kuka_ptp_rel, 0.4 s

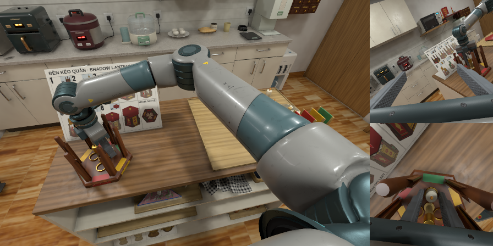R joints 90 6 -100 86 -92 85 153, 604 42 50, 3 -9 -100, -96 -29 0, 40. L joints -3 40 54 119 -69 78 -52, 465 475 292, 75 -66 -7, -64 -70 -31, 128. Torso joints 723. Base. Head -28 45. Camera 127 -35 581, 63 -33 -70, -46 -89 0

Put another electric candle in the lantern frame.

R: PTP_REL {A1 1.40, A2 0.16, A3 0.92, A4 0.32, A5 1.26, A6 1.17, A7 -0.08}
L: PTP_REL {A1 -0.03, A2 -0.02, A3 0.05, A4 0.03, A5 0.03, A6 0.02, A7 -0.01}
